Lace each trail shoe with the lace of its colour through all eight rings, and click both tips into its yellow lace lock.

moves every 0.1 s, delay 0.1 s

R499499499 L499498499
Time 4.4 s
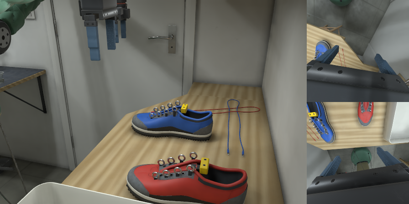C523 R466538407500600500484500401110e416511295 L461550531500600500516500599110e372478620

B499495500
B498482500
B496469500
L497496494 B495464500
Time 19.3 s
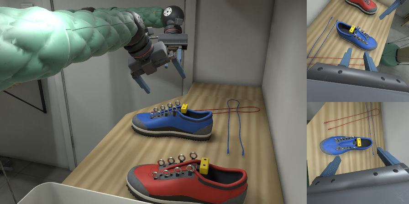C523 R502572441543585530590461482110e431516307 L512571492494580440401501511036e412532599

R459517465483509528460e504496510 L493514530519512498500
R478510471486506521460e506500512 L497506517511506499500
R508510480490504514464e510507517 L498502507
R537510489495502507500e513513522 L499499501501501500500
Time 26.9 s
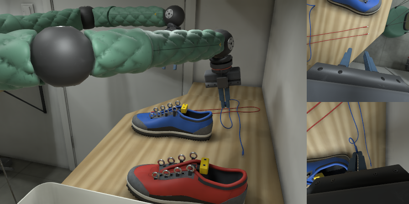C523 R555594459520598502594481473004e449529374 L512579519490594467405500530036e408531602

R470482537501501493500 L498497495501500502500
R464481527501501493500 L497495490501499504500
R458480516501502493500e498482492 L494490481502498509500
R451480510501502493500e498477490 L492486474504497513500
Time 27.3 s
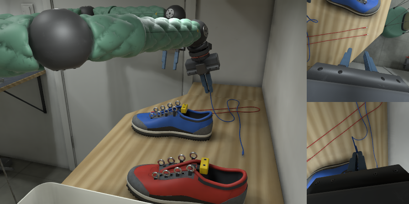C523 R544587476531595502591471471004e448522374 L511578517487594468404497529036e410530601

R450480505500501494500e496478487 L491484470504497515500e532491475
R450483501500501494500e496483487 L490485469504496516500e532492475
R450486495500501493500e496483483 L490484469504496516500e531493473
R449490488500501493500e495483479 L490485468503497516478e530495472
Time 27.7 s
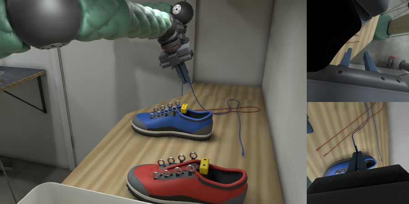C523 R523580479541591502587462469004e446509365 L508573505469591472406475524036e420526592

R451492483500501494500e495486480 L491486470502497514500
R452492483500501495500e495487482 L491488471502497512500
R463494486500501496500e496491488 L491494476502498508500
R475496491500501497500 L491501480501499504500
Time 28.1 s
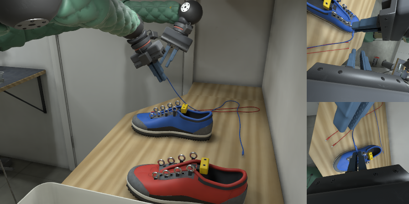C523 R502576474550586501582453468004e442499354 L504568492451583474413454517014e429523583

R487498495 L491506483
L492506484
L493504487
L494502490
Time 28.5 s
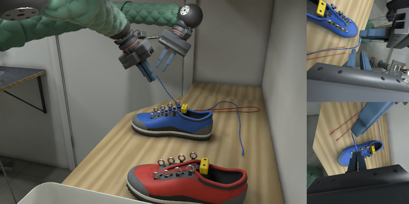C523 R495575472553585501580451467004e441496351 L500570485448582475414451516014e432524581

L497500495
hold
hold
hold
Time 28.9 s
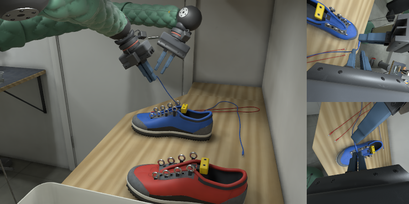C523 R495575472552585501580451467004e441496351 L499571482448582475414451516014e433525580

hold
hold
R499498500
L498498500
hold
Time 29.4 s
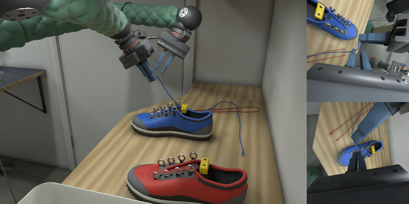C523 R495575472552585501581451467004e441496351 L499571482448582475414451516014e433525580

hold
hold
L498500498
L497503496
L494506494499500500500
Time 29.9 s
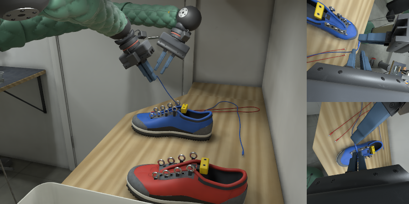C523 R495575472552585501581451467004e441496352 L499571482448582475414451516014e432525580

L493507492
L493506493
L494505493
L496502496499500501500
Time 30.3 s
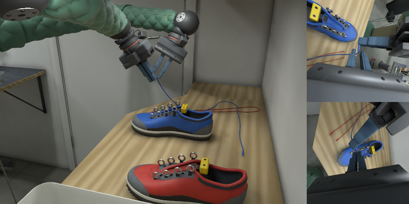C523 R495575472552585501581451467004e441496352 L497575480448581474415451517014e433526580

L498500498499500501486
L499499499500500500500
hold
hold
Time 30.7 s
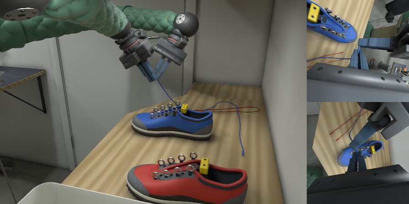C523 R495575472552585501580451467004e441496352 L496576479447581473415450517004e433527580

R499498500500500500510
hold
hold
R499499499
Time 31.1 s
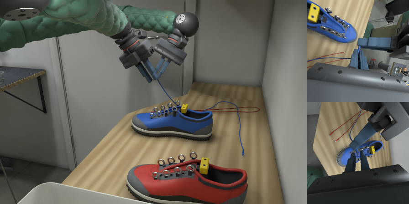C523 R495575472552585501581451467014e441496352 L496576479448581473415450517004e433527580

R498499498500500500522
R497500494500500501500 L498499500
R496502489499499503500 L499501501499500498500
R494511485499498505500 L499510504496501494500
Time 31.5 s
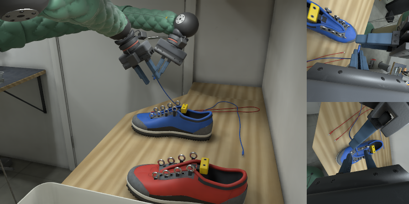C523 R495576471551586500581452467036e441496351 L496576479448581473415451517004e433527580

R494521483499498507500 L500519507494501490500e490509511
R494528483499498508500 L501530509491501486500
R495531484499498508500e506525492 L502537510488502483500
R495527488499498507500e505520496 L503539506486502482500
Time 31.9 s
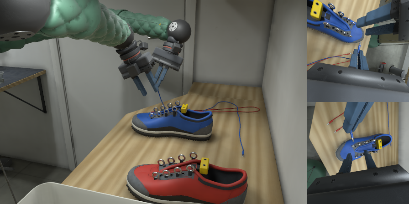C523 R493586464542591501587460471036e441503345 L497587482461585464408468524004e427531587

R497520490499498505500 L504535499487501482500
R498510493 L504529490489501485500
R498502497 L504518483491501489500
L503509485495501494500
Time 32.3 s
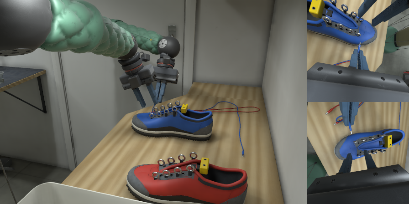C523 R492594460536593500590465473036e442508342 L499601481480584449405495530004e418539595

L500503491
L499500496500500499500
L499499498
hold
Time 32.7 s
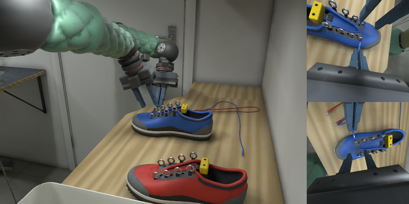C523 R492594460536593500590465473036e442508342 L500604478483583447405500530004e419541594

hold
R500500500500500501478 L499498498500499500500
R501502501 L498499497500498500500
R502505502 L498499496
R503507504 L498499494501498500500
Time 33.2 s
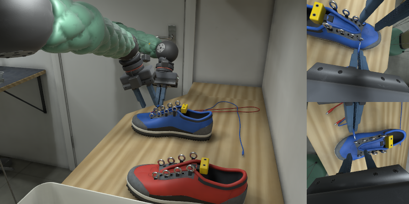C523 R492595461535594500590466473031e443508342 L500604477484583447404500529004e419541594

R504508504 L497498493
R504508504 L496498492
R504507503 L496498491
R503507503 L496498490
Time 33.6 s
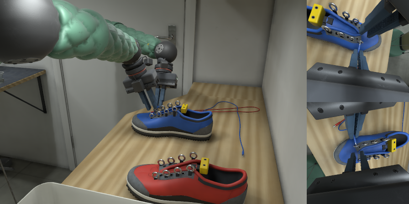C523 R494599463535594500590466473014e444511345 L499604475485583447404500527004e419541594

R502506502 L497498492
R501504501 L498498493
R501501500 L498498495
hold
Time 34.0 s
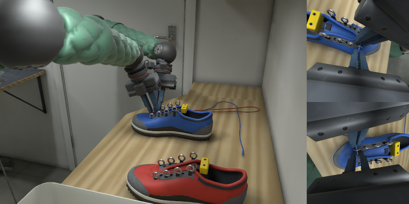C523 R496602464535594500590466473014e445514346 L498604471485583447404500527004e421541593

R499499500
R499499500500500500486
R499498499
hold
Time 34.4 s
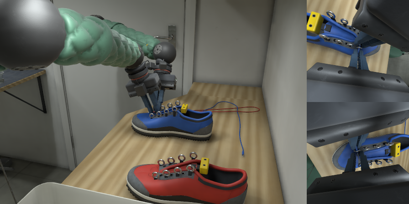C523 R496603464535594500590466473006e445514347 L498604471485583447404500527004e421541592

hold
L499498500500500500510
hold
hold
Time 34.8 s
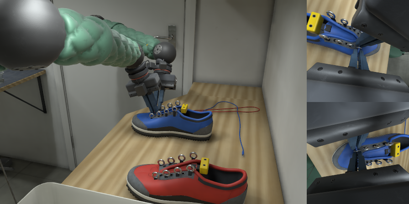C523 R496602464535594500590466473004e445514347 L498603471485583447404500527014e421542592

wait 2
R498498498499500500500 L499497501
R498498497498501500500 L499495504500500500522
R497497495495502501500 L499493509
R496496492493503502500e501494515 L500491512e498497502
